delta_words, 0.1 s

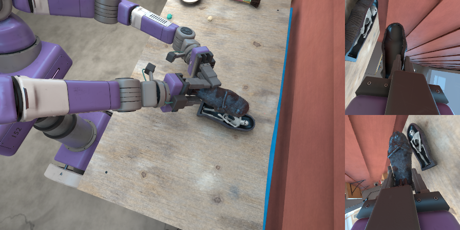R 46 484 286, 80 51 31, -38 84 -39, 49. L 86 480 303, 38 -11 -92, 19 -96 19, 12. Camera 622, -7 91 41, 100 7 0

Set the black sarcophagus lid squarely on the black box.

R up 1 tipaway 0 close 10 L right 0 tipaway 0 open 17
